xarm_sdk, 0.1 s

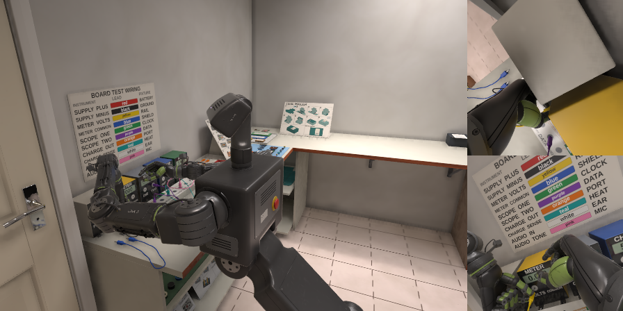R 571 -125 172, 47 84 -29, 86 -36 36, 12, tips 15 27 124, 15 66 126, 7 43 74, -10 40 66, -21 39 59. L 590 -25 83, 10 -72 -68, 12 -67 73, 0, tips 14 -36 125, 16 -58 126, 7 -45 63, -10 -43 56, -22 -42 51. Base. Camera -359 737 665, 46 -83 -32, -88 -47 -2
right.set_servo_cartesian([571.3, -124.9, 171.9, 129.1, -62.5, 115.0])
right.set_gripper_position(110)
right.move_thumb(14.5, 27.1, 123.7)
right.move_index(15.2, 66.2, 125.6)
right.move_middle(6.6, 43.0, 74.2)
right.move_ring(-10.2, 40.4, 65.7)
right.move_little(-21.3, 39.2, 59.3)
left.set_servo_cartesian([590.4, -25.0, 82.5, 133.1, 1.3, 9.0])
left.set_gripper_position(3)
left.move_thumb(14.0, -36.0, 124.5)
left.move_index(15.8, -57.8, 125.5)
left.move_middle(6.9, -44.9, 63.0)
left.move_ring(-9.8, -42.6, 56.4)
left.move_little(-21.9, -42.0, 51.2)
base.move(0.0, 0.0, 0.0)

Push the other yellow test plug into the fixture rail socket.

right.set_servo_cartesian([571.8, -124.8, 171.7, 129.1, -62.5, 115.2])
right.set_gripper_position(112)
right.move_thumb(14.5, 27.2, 123.7)
right.move_index(15.1, 65.9, 125.6)
right.move_middle(6.6, 43.1, 74.4)
right.move_ring(-10.3, 40.3, 65.7)
right.move_little(-20.9, 39.3, 59.1)
left.set_servo_cartesian([592.9, -25.3, 82.3, 133.1, 1.1, 9.1])
left.move_thumb(17.0, -51.0, 119.5)
left.move_index(18.8, -42.8, 120.5)
left.move_middle(6.7, -45.0, 63.3)
left.move_ring(-9.9, -42.6, 56.1)
left.move_little(-21.6, -42.0, 51.2)
base.move(0.3, -0.1, 0.0)
